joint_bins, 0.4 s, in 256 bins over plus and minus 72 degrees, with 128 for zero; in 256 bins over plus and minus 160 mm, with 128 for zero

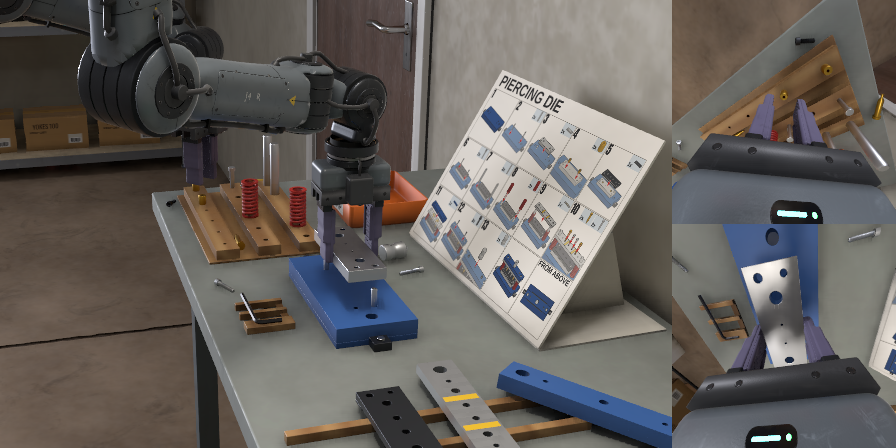R joints -2 -3 -38 82 21 -82 107, 340 -12 88, 0 1 -100, 100 1 0, 52. L joints -27 12 25 97 -57 -65 -9, 213 404 74, 0 0 -100, 71 71 0, 29. Torso joints 672. Base. Camera -58 -1219 605, 28 89 -35, 96 -29 1

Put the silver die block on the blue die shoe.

130 126 128 122 124 131 133 114 128 128 128 128 128 128 128 80 128 128 128 128
